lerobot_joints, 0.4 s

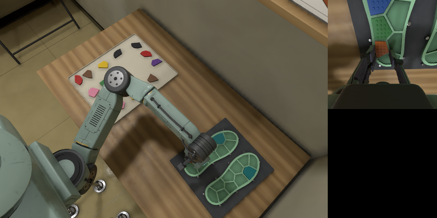R joints -28 108 84 114 -109 -88 -81, 595 -230 38, 0 0 -100, -11 -99 0, 35. Torso joints 569. Base. Camera 393 -278 962, 27 30 -91, 75 -66 0
{"j1.pos": -27.8, "j2.pos": 108.3, "j3.pos": 83.6, "j4.pos": 114.2, "j5.pos": -109.1, "j6.pos": -88.1, "j7.pos": -81.0, "grip.pos": 29, "t1.pos": 568.9, "forward.pos": 0.0, "left.pos": 0.0, "turn_left.pos": 0.0}

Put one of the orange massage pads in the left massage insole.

{"j1.pos": -27.8, "j2.pos": 108.3, "j3.pos": 83.7, "j4.pos": 114.3, "j5.pos": -109.0, "j6.pos": -88.0, "j7.pos": -81.1, "grip.pos": 42, "t1.pos": 568.8, "forward.pos": -0.2, "left.pos": 0.1, "turn_left.pos": 0.0}
